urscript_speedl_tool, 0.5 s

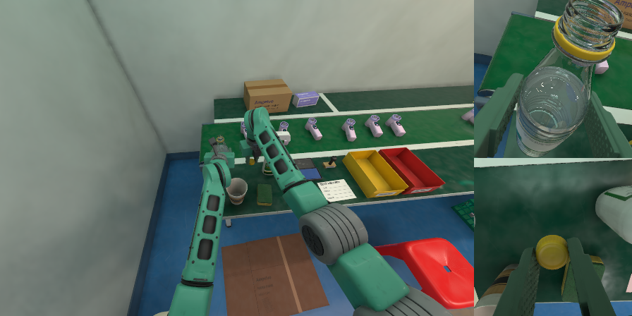R 68 581 457, -1 100 2, 95 1 31, 30. L -67 520 478, -2 47 88, 100 0 2, 61. Base. Head -26 50. Camera 697, 0 77 64, 100 0 0

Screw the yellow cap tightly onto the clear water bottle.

speedl(in_tool([0.008, -0.023, -0.187, 0.00, 0.08, -0.60]), a=5) # right
rq_move(253) # right
speedl(in_tool([0.000, 0.000, 0.000, 0.00, 0.00, 0.00]), a=5) # left
rq_move(120) # left
set_base([0.000, 0.000, 0.000])
set_head([0.00, 0.00])
